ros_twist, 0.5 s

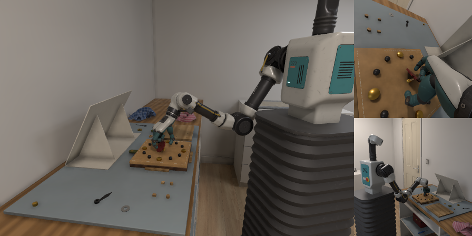R 541 -195 64, 0 0 -100, 90 44 0, 40, tips 15 9 116, 15 85 117, 6 44 75, -10 40 66, -21 39 60. Base. Camera 635 620 434, -18 -94 -28, -98 19 0

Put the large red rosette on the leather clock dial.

twist: {linear: {x: 0.007, y: 0.002, z: 0.020}, angular: {x: 0.03, y: 0.04, z: 0.66}}
gripper: {position: 0.041}
thumb: {thumb_x: 0.000, thumb_y: -0.002, thumb_z: 0.003}
index: {index_x: 0.000, index_y: 0.000, index_z: 0.002}
middle: {middle_x: 0.000, middle_y: 0.000, middle_z: 0.000}
ring: {ring_x: 0.000, ring_y: 0.000, ring_z: 0.000}
little: {little_x: 0.000, little_y: 0.000, little_z: 0.000}
cmd_vel: {linear: {x: 0.000, y: 0.000}, angular: {z: 0.000}}
